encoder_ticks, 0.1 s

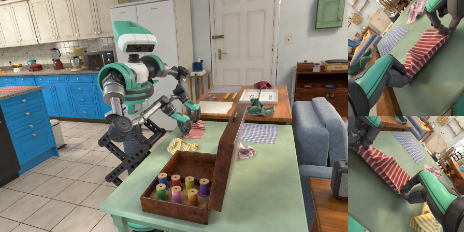R joints 43 47 -71 139 11 -85 66, 365 -62 26, 6 -2 -100, 97 23 5, 0, tips 15 37 125, 24 48 125, 8 50 126, -10 42 56, -22 41 51. L joints 63 67 -88 144 19 -67 70, 363 122 26, 5 1 -100, -95 31 -4, 0, tips 15 -38 125, 21 -51 126, 4 -48 126, -13 -48 121, -28 -50 109. Torso joints 218. Base. Camera 812 -1269 564, -37 87 -32, 93 36 -9
2542,2586,1243,3631,2170,1078,2798,0,15,37,125,24,48,125,8,50,126,-10,42,56,-22,41,51,2766,2812,1048,3681,2267,1285,2844,0,15,-38,125,21,-51,126,4,-48,126,-13,-48,121,-28,-50,109,218,0,0,2048

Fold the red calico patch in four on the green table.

2541,2587,1243,3631,2170,1078,2798,17,15,28,124,25,65,126,7,66,125,-10,40,64,-21,39,57,2766,2813,1048,3682,2267,1286,2844,18,15,-28,124,21,-65,126,4,-65,125,-13,-64,122,-28,-66,110,218,0,0,2048
